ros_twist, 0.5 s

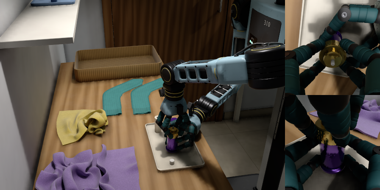R 460 131 817, 75 63 -18, 64 -76 0, 31, tips 19 -24 131, 19 23 131, -19 24 131, -19 -24 131. L 463 134 861, 0 1 -100, -96 -27 0, 20, tips 19 18 131, 19 -18 131, -19 -18 131, -19 18 131. Base. Camera 676 950 1466, -12 -87 -48, -99 15 -3

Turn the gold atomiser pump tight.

right_twist: {linear: {x: 0.000, y: 0.000, z: 0.000}, angular: {x: 0.00, y: 0.00, z: 0.00}}
right_gripper: {position: 0.017}
right_thumb: {thumb_x: 0.000, thumb_y: 0.000, thumb_z: 0.000}
right_index: {index_x: 0.000, index_y: 0.000, index_z: 0.000}
right_middle: {middle_x: 0.000, middle_y: 0.000, middle_z: 0.000}
right_ring: {ring_x: 0.000, ring_y: 0.000, ring_z: 0.000}
left_twist: {linear: {x: 0.000, y: 0.000, z: 0.000}, angular: {x: -0.01, y: 0.02, z: -1.65}}
left_gripper: {position: 0.005}
left_thumb: {thumb_x: 0.000, thumb_y: 0.000, thumb_z: 0.000}
left_index: {index_x: 0.000, index_y: 0.000, index_z: 0.000}
left_middle: {middle_x: 0.000, middle_y: 0.000, middle_z: 0.000}
left_ring: {ring_x: 0.000, ring_y: 0.000, ring_z: 0.000}
cmd_vel: {linear: {x: 0.000, y: 0.000}, angular: {z: 0.000}}
